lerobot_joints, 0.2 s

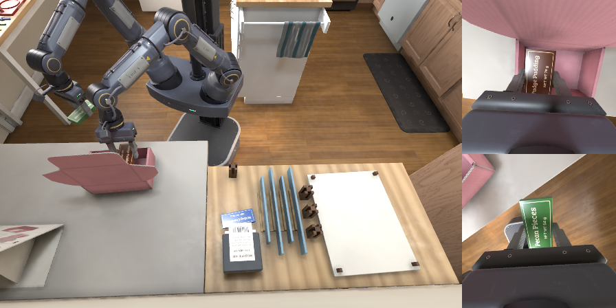R joints -25 23 -32 90 -9 69 4, 473 -261 137, 0 1 -100, -9 -100 -1, 54. L joints -48 52 -36 66 -7 62 51, 592 14 135, 30 15 -94, 43 -90 -1, 57. Torso joints 390. Base. Camera 858 495 839, -49 -16 -86, -34 94 2
{"right_j1.pos": -25.2, "right_j2.pos": 22.9, "right_j3.pos": -31.6, "right_j4.pos": 89.8, "right_j5.pos": -8.5, "right_j6.pos": 69.0, "right_j7.pos": 3.7, "right_grip.pos": 49, "left_j1.pos": -48.5, "left_j2.pos": 52.4, "left_j3.pos": -35.6, "left_j4.pos": 66.5, "left_j5.pos": -6.9, "left_j6.pos": 62.5, "left_j7.pos": 51.1, "left_grip.pos": 51, "t1.pos": 390.3, "forward.pos": 0.0, "left.pos": 0.0, "turn_left.pos": 0.0}

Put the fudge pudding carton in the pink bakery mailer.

{"right_j1.pos": -25.2, "right_j2.pos": 22.9, "right_j3.pos": -31.6, "right_j4.pos": 89.8, "right_j5.pos": -8.5, "right_j6.pos": 69.0, "right_j7.pos": 3.7, "right_grip.pos": 47, "left_j1.pos": -48.2, "left_j2.pos": 53.4, "left_j3.pos": -35.3, "left_j4.pos": 66.4, "left_j5.pos": -6.7, "left_j6.pos": 61.4, "left_j7.pos": 51.4, "left_grip.pos": 50, "t1.pos": 390.4, "forward.pos": 0.0, "left.pos": 0.1, "turn_left.pos": 0.0}
